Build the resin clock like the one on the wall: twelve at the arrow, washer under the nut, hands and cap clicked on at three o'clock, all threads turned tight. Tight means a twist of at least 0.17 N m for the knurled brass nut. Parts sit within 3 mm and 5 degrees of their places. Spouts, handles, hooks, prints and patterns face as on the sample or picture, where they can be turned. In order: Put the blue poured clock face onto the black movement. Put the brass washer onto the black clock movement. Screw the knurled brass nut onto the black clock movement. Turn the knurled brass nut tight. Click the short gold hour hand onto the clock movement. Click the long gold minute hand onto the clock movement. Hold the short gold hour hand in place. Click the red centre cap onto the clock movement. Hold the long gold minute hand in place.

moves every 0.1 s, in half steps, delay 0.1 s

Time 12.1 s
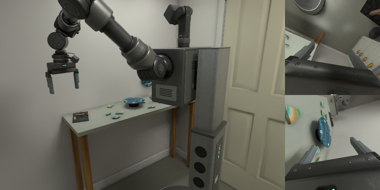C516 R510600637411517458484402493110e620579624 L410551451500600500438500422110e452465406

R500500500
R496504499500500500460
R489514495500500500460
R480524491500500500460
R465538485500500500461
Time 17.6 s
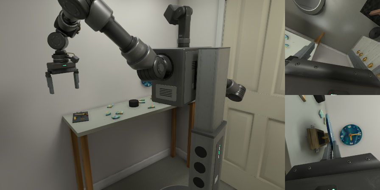C516 R560603640414517548485402509005e663587560 L410551451500600500438500422110e452465406

R500510498
R500510500
R500510500
R500510500
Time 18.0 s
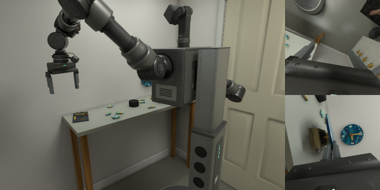C516 R560605640414517548485402509005e663588560 L410551451500600500438500422110e452465406

R500510498
R500510500
R500510500
R500510500
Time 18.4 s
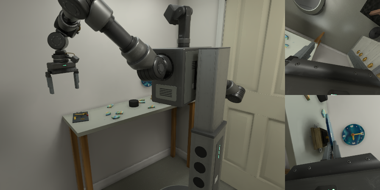C516 R560607640414517548485402509005e662589559 L410551451500600500438500422110e452465406

R500510500
R500508500
R500504498
R500504498
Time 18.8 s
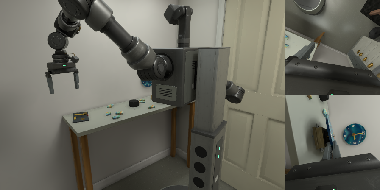C516 R560610640414517548485402509005e661590559 L410551451500600500438500422110e452465406

R500506500
R500508500
R500508500
R500508500
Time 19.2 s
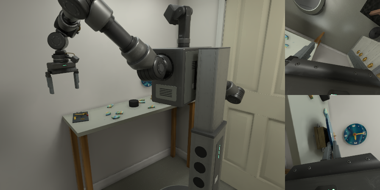C516 R560611640414517548485402509005e661590558 L410551451500600500438500422110e452465406

R500506500
R500504500
R500502500
R500502500
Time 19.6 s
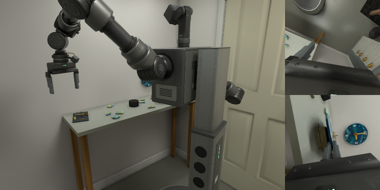C516 R560612640414517548485402509005e660591558 L410551451500600500438500422110e452465406

R500504498
R500504498
R500504498
R500504500
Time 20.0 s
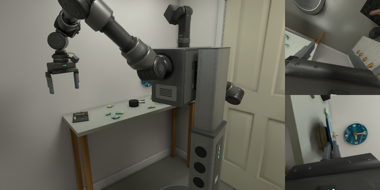C516 R560613640414516548486401508005e660592557 L410551451500600500438500422110e452465406

R500506500
hold
R500498500500500500500
R500498500
